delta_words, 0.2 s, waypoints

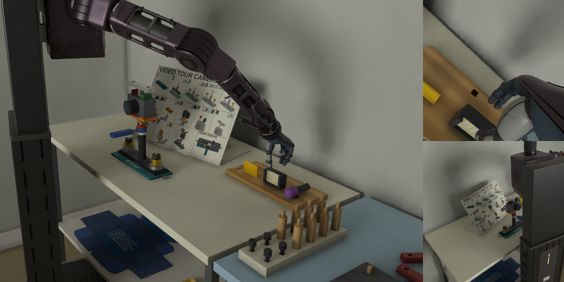R 216 542 1316, -1 100 -1, 79 1 62, 41, tips 13 13 104, 20 66 105, 5 66 105, -8 34 56, -18 32 50. Base. Camera 636, 1 34 94, 100 -3 0

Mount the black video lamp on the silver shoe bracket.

R right 2 down 18 near 2 tipright 1 close 4t500504500i500496500m500497500r500500499l500500500 B500500500
